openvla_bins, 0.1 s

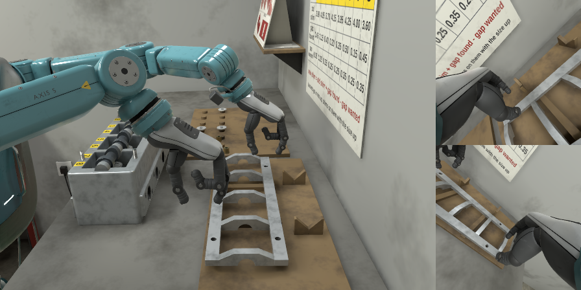R -27 82 601, 4 92 38, 100 -1 -9, 24, tips 15 20 124, 15 74 125, 6 44 75. L 113 10 868, 4 92 38, -100 1 9, 24, tips 15 -20 124, 15 -74 125, 6 -43 74. Base. Camera 430, -4 -93 -38

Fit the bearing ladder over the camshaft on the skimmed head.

132 138 135 128 127 128 66 128 128 128 128 128 128 128 128 128 129 130 133 127 127 127 63 128 128 128 128 128 128 128 128 128 128 128 128
